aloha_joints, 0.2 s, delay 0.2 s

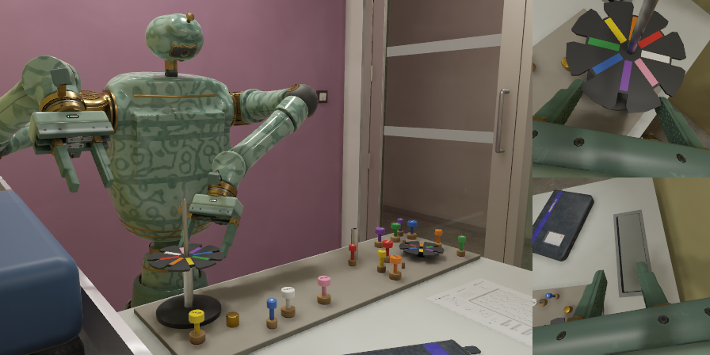R joints 77 59 -47 94 88 -87 -133, 643 -389 339, 70 5 -71, 9 -100 1, 40. L joints 106 3 -122 97 59 -33 -108, 486 -127 133, 32 -56 -76, -87 -50 0, 94. Torso joints 292. Base. Camera 1327 -560 458, -80 58 -18, 59 81 -1
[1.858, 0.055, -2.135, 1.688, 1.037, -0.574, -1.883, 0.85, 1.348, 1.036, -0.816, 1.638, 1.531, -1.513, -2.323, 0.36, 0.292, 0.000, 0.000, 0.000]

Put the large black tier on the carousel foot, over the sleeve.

[1.859, 0.048, -2.139, 1.683, 1.045, -0.576, -1.885, 0.99, 1.347, 1.036, -0.816, 1.639, 1.531, -1.513, -2.323, 0.36, 0.292, 0.000, 0.000, 0.000]
